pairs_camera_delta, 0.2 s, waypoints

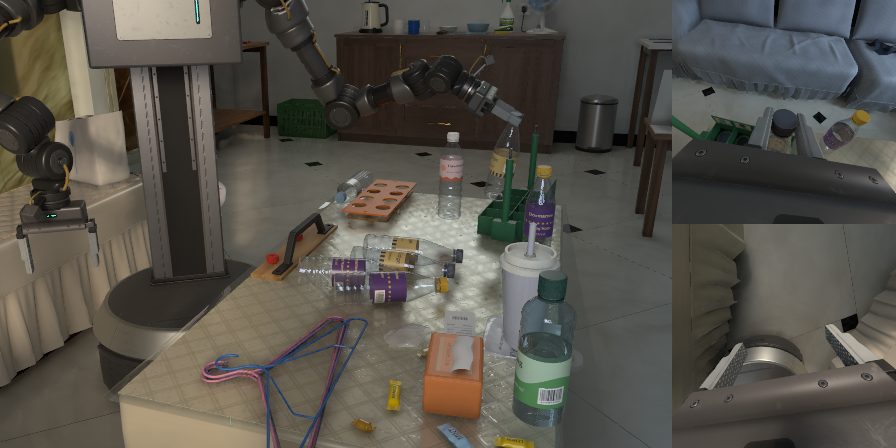R -537 77 1232, 1 94 34, -97 9 -22, 110. L 444 -260 1543, 84 53 -8, -35 43 -83, 30. Base. Camera 584, -1 -94 -34

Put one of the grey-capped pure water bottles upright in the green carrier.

R: position x=+0 y=+0 z=+0 | L: position x=+18 y=+3 z=-4 rotation rx=-5.2 ry=+7.2 rz=-1.5 grip=-3 | base forward=+0 left=+0 turn_left=-0.1
